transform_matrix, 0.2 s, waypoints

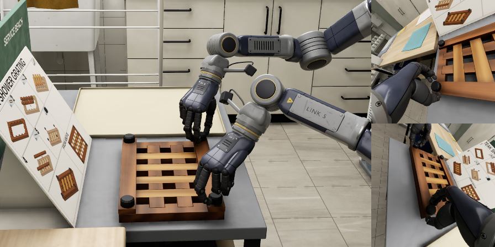R 606 -150 930, 0 -1 -100, 64 77 -1, 36, tips 15 22 125, 24 72 125, 7 73 126, -10 40 66, -22 39 59. L 606 154 934, 0 -1 -100, -86 -52 0, 36, tips 15 -22 124, 24 -72 126, 6 -72 125, -10 -40 66, -21 -39 59. Base. Camera 759 1162 1545, -8 -91 -41, -100 8 2
right matrix: -0.772 0.636 0.000 0.606 0.636 0.772 -0.007 -0.150 -0.004 -0.006 -1.000 0.930; gripper: 0.036; thumb: 0.015 0.022 0.125; index: 0.024 0.072 0.125; middle: 0.007 0.073 0.126; ring: -0.010 0.040 0.066; little: -0.022 0.039 0.059
left matrix: 0.517 -0.856 0.004 0.606 -0.856 -0.517 -0.010 0.154 0.011 0.002 -1.000 0.934; gripper: 0.036; thumb: 0.015 -0.022 0.124; index: 0.024 -0.072 0.126; middle: 0.006 -0.072 0.125; ring: -0.010 -0.040 0.066; little: -0.021 -0.039 0.059
base: 0.000 0.000 0.000

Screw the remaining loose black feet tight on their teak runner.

right matrix: -0.963 0.270 0.000 0.607 0.270 0.963 -0.006 -0.150 -0.002 -0.006 -1.000 0.930; gripper: 0.032; thumb: 0.015 0.025 0.124; index: 0.024 0.071 0.125; middle: 0.006 0.071 0.125
left matrix: 0.829 -0.559 -0.002 0.606 -0.559 -0.829 -0.004 0.154 0.001 0.004 -1.000 0.933; gripper: 0.033; thumb: 0.015 -0.023 0.124; index: 0.024 -0.070 0.125; middle: 0.006 -0.071 0.125; little: -0.021 -0.040 0.058
base: 0.001 0.000 0.000
